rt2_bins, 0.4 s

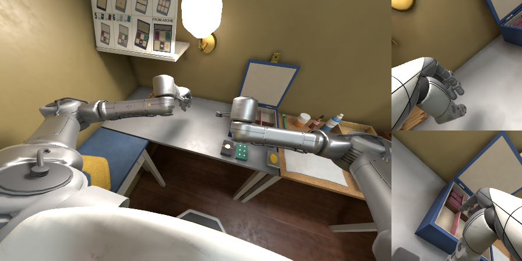R 592 -70 126, 6 -18 -98, 99 -10 8, 74, tips 9 -10 133, 16 112 134, 7 47 80, -11 44 71. L 633 223 133, 10 -2 -99, -99 12 -10, 17, tips 16 -34 134, 26 -67 136, 7 -67 135, -11 -43 71. Base. Camera 129 22 604, 60 17 -78, 28 -96 0

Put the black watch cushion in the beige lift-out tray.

0 71 137 112 151 134 128 73 128 128 128 128 128 128 128 128 128 128 128 128 128 128 128 128 128 128 212 128 128 128 128 128 128 128 128 128 128 128 128 128 128 128
